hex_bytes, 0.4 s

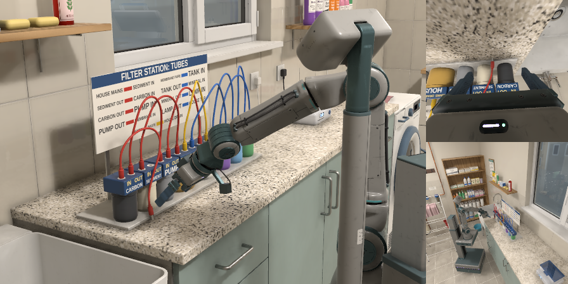R -113 524 1419, -59 72 36, -51 1 -86, 110. Base. Camera 1523, -1 26 96, 100 2 0

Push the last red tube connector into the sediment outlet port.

81174BA3F76C9F888B604800800800
